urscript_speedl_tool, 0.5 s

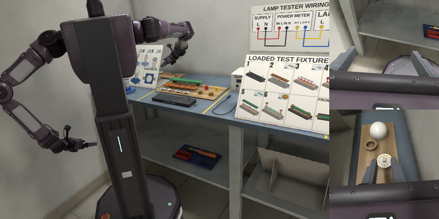R -65 469 1830, -66 57 49, 59 0 81, 26. L -535 695 1163, 40 47 78, 89 0 -46, 110. Base. Camera 1347, -5 42 91, 99 12 0

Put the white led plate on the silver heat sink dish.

speedl(in_tool([0.002, -0.002, 0.004, 0.00, 0.00, 0.00]), a=5) # right
rq_move(194) # right
speedl(in_tool([0.000, 0.000, 0.000, 0.00, 0.00, 0.00]), a=5) # left
rq_move(0) # left
set_base([0.000, 0.000, 0.000])
